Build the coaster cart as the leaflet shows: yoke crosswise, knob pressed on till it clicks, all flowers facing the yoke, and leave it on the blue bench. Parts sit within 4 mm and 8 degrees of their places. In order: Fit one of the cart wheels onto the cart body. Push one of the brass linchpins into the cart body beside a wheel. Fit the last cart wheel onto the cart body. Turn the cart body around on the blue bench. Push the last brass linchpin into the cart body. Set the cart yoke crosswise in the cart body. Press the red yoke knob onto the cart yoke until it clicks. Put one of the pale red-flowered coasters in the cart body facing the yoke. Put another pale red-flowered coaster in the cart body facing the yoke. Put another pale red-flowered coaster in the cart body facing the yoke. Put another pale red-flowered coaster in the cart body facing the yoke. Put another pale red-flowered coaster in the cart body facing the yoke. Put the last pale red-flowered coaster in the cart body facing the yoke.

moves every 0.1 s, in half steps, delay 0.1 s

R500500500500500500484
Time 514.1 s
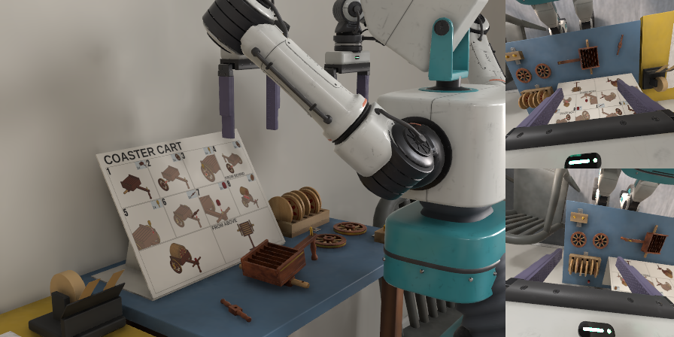C512 R555554618500600500437500422128e628499634 L500549562500600500438500422128e496494488

R501510503500510500500 L501512498499500497500
R503528507500526500500 L503532495500500493500
R505550513500548500500 L503560492500500490500
R508570517500568500500e516512508 L503584488500502486500
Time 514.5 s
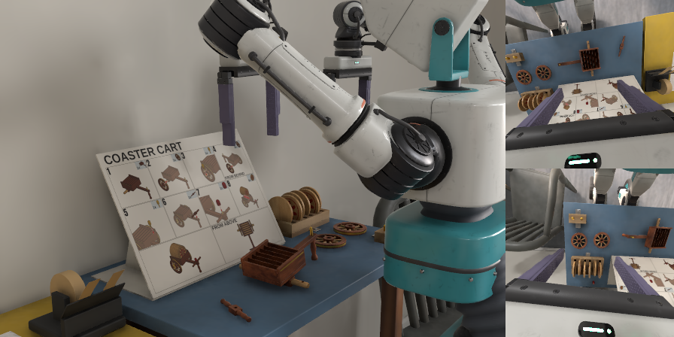C512 R556560620500600500423500437112e629501636 L500556561505600500438503422128e493498487

R508582520500578500500e516512508 L506598485501502481500e464546478
R510586521500584500500 L506602485501502481500e466548479
R511588522500586500500e510534521 L506602485501502481500e468554483
R509588523500586500500e507548529 L507604483501502481500e468558486
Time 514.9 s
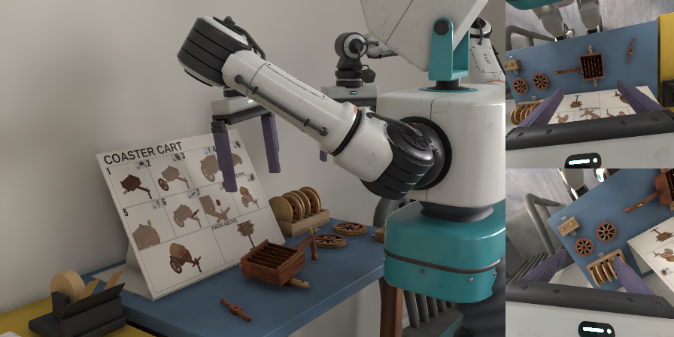C512 R558579624500600500400500495112e631505639 L502578557519598500437512423128e485509482

R509588523500586500500e506554531 L506602485501502481500e472558488
R510586521500586500500e505554528 L506596485501500481500e477556492
R510586521500584500500e505556525 L508580488500500486500e482546495
R510584521502580501500e504548519 L509558494500500493500e490530500
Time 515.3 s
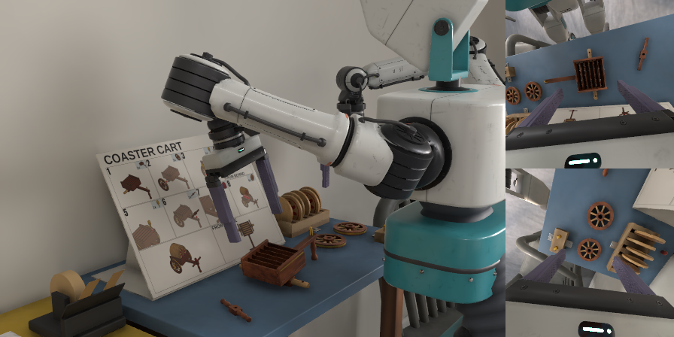C512 R560599629501600500418501557112e632517645 L503599554532595500439521423128e480521480

R508572517502562501500e503538514 L507534497
R505554511500538500500e499536512
R502532504500518500500e502526508
R500512500
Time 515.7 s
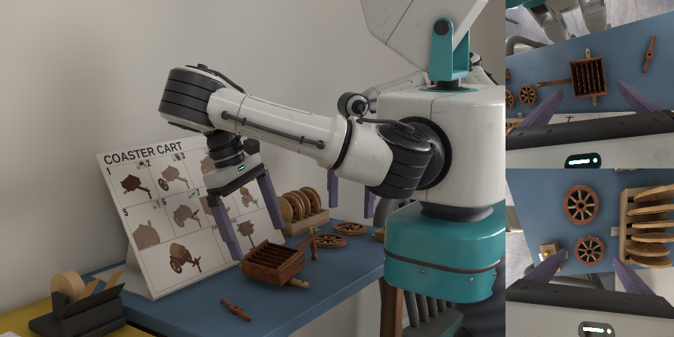C512 R561612632501600500441500581112e632525647 L504604554533594500439521423128e479523481

hold
hold
L500502500
L504514501
R500504500 L510528500501500498500
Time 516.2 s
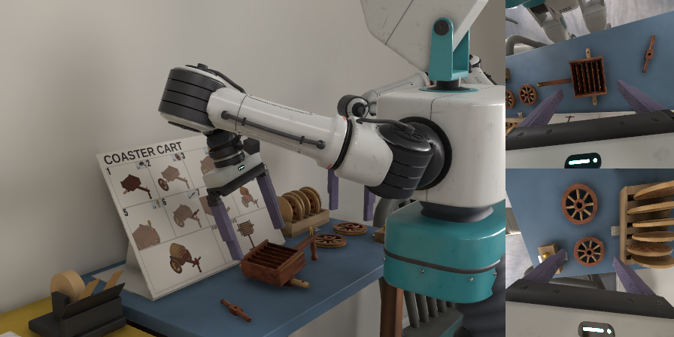C512 R561612632500600500441500581112e632525647 L504604554533595500439521423128e479523481

R499524497 L514538500
R498544496 L516542501
R498546499 L513534502
R500540500499500502460 L509524501500500500460
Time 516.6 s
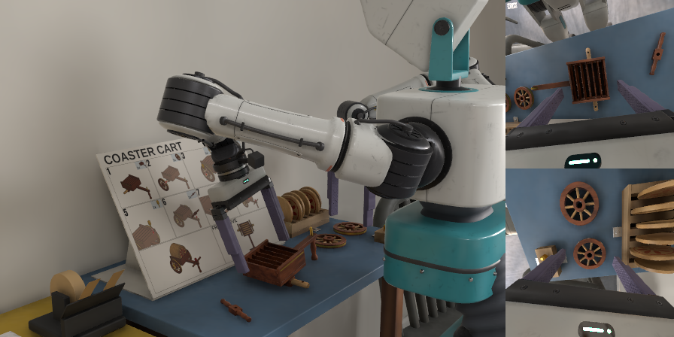C512 R561618631501600500441500580112e630528648 L507612554533594501439522424128e478527482

R501522498499500502460 L506512499502500501460
R500506500502500501460 L501504498502500501460
hold
R500500500500500500500 L500500500500500500463
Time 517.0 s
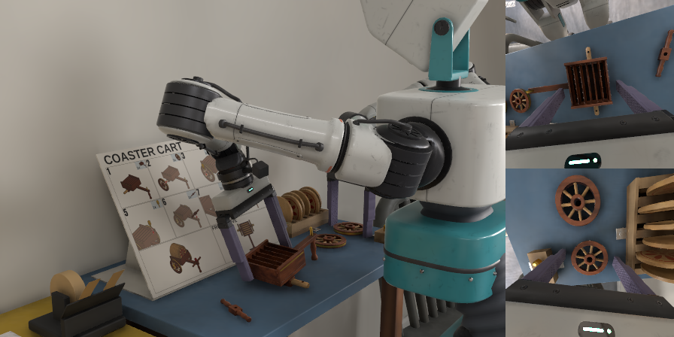C512 R561622631500600500441499580106e630529648 L508615554533594501439522424101e478528482

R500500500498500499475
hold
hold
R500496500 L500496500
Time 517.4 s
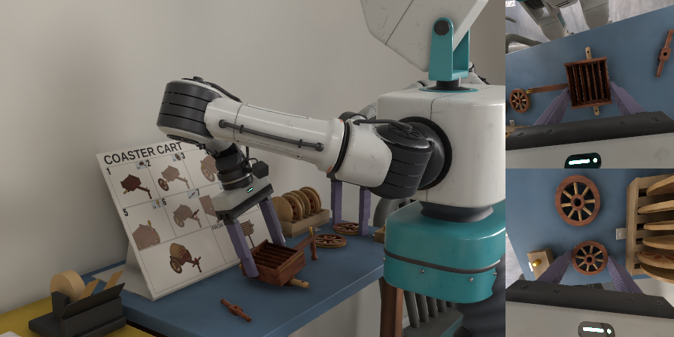C512 R561622631500600500441500580083e629529648 L508615554533594501439522424088e478528482

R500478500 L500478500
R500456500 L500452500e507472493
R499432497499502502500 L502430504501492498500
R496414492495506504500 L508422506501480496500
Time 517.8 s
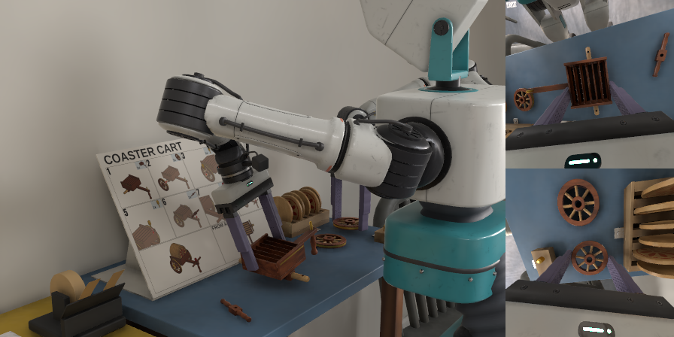C512 R561615631500600500441500581083e632526648 L508608554533594502440522423088e479523480

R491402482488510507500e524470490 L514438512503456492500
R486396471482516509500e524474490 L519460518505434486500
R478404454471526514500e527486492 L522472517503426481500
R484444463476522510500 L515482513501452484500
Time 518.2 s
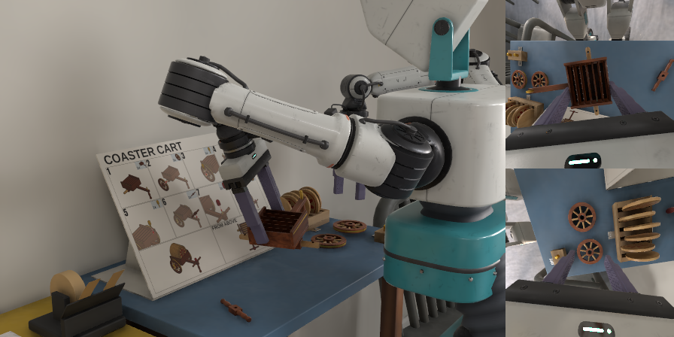C512 R558593626492599489449506586070e638521646 L512596557536592518475528407088e481520470

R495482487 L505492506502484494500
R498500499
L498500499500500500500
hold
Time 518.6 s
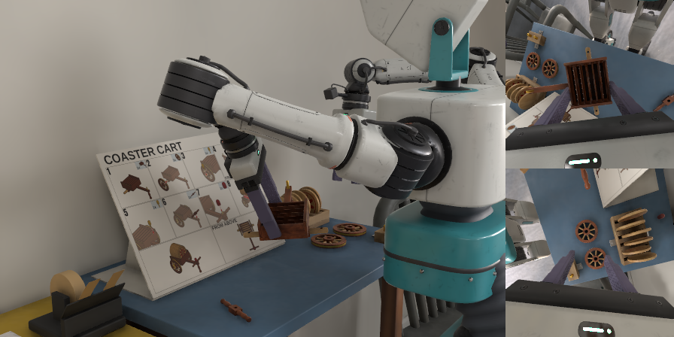C512 R557588622488598482455511589070e639521646 L513594558538590524490529405088e481520469

R502506501501502498540 L502498501501496498500
R504524508504512493540 L505492506502484494500
R509548516511524488540 L509484508502468487500
R515576525518538484534 L515478513500452478500
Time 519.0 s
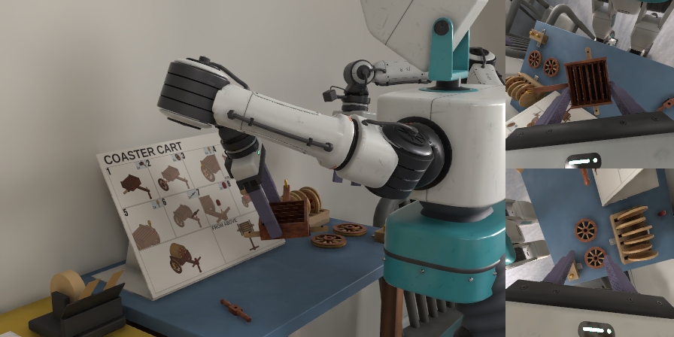C512 R557592624491599485461510592089e637521646 L514593559538588528500530405088e481520466

R517588528521544483500 L520472516501438470500e509498458
R514576522515532488500 L524468518501434462500
R507552512509516494500 L522466517499434458500
R502524504504506498500 L522466517497438454500
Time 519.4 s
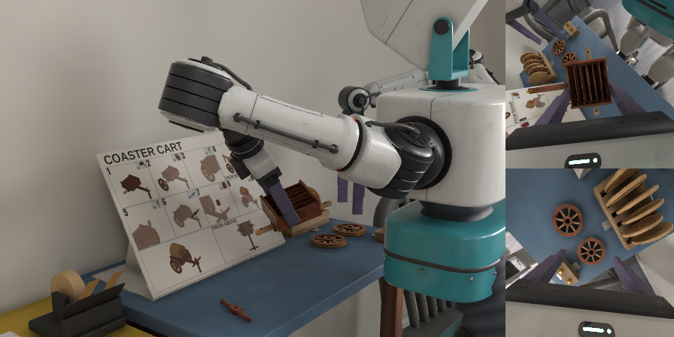C512 R561609629500600499487501599112e631523647 L518587563541578547550524417088e483520456

R502506501 L520470516500446454500
L515476513500458464500
L510484507500472476500e508498484
L505492503500488486500
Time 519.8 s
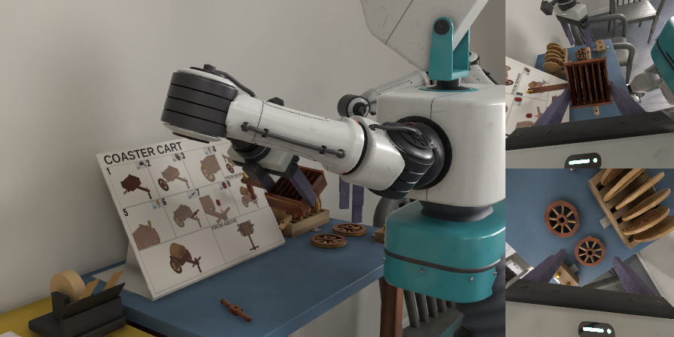C512 R561611629500600500489500599112e631523647 L522581566542566562581503442088e485521451

L502496501
hold
hold
R499524502 L500500500501500503500
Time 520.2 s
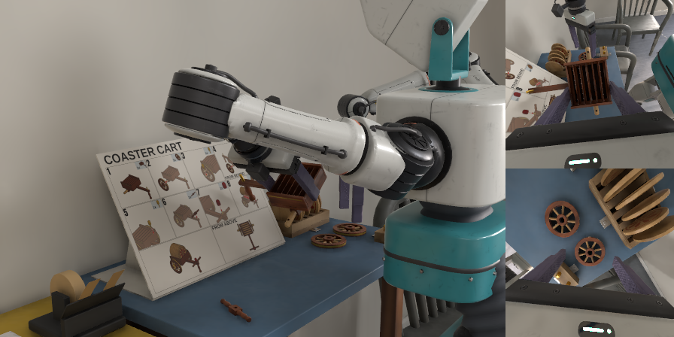C512 R561611629500600500489500599112e631523647 L522580566543564564583499444088e485522450

R499548502e490530508
R498552499
R500542500500502500460
R500524500500502500460
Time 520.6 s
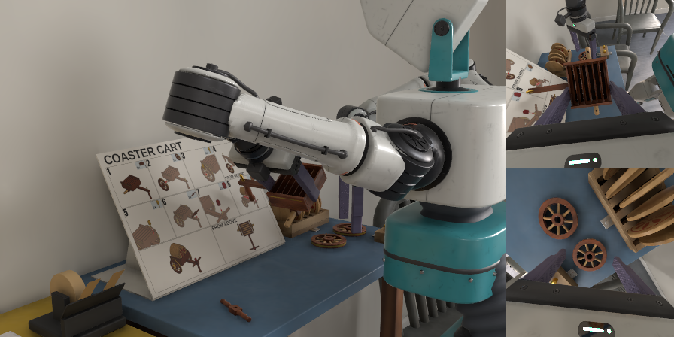C512 R561620629500600500489500599112e628529648 L522581566542565564583500445088e485522450

R500508500500500500460
hold
R500500500500500500468
hold
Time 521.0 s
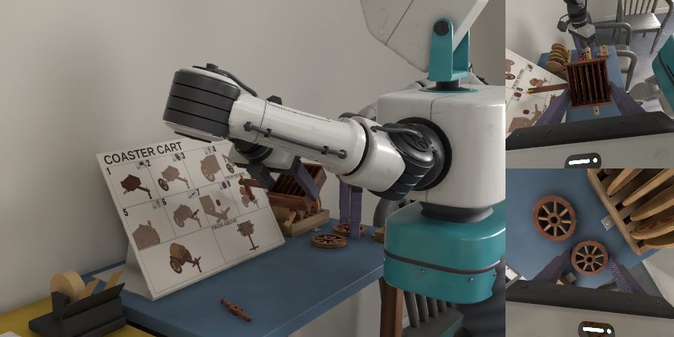C512 R561622629500600500489500599083e628529648 L522581566542565564583500444088e485522450

R500496500
R500478500
R498456499499500502500 L500500500500498500500
R496434492495502504500
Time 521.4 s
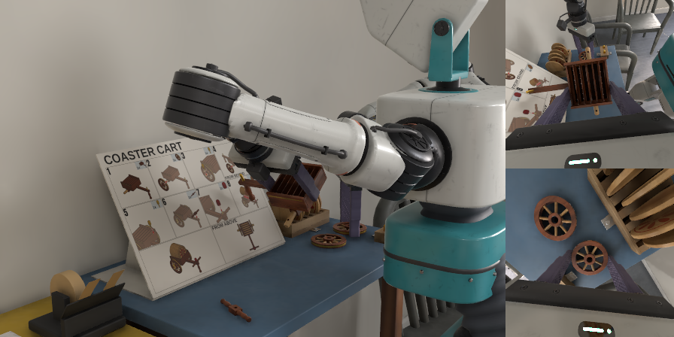C512 R560619629500600500489500599082e630528648 L522581566542565564583500445088e485521450

R490420479487504508500
R479414457472508517500
R469412435457512524500e544502496
R464410428450514527500e544506496
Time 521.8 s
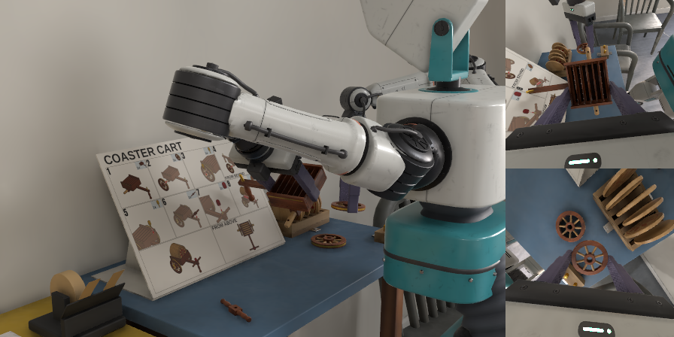C512 R557601622490598485493515599082e638526647 L522581566542565564584500445088e485521450

R462406428450514527500
R462406428449514526500
R463406429447514525500
R465406430448512523500
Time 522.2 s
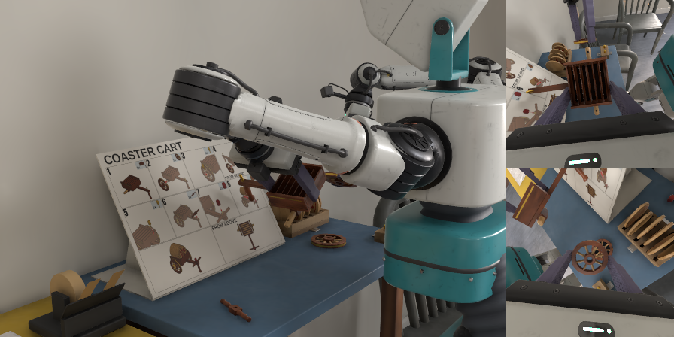C512 R549580606468582452497550586082e646530647 L522581566542565564584500445088e485521450

R467414434452510521500
R470448444465506515500
R474486453482502509500e489500502
R477510463
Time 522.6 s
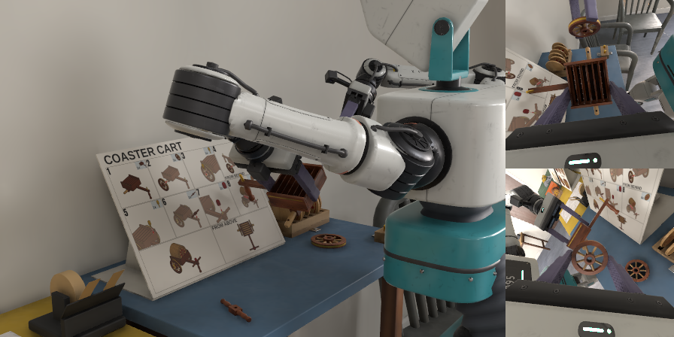C512 R542565592455559433494573568082e646532647 L522581566542565564584500445088e485521450

R484516474497500501500
R492512487
hold
hold
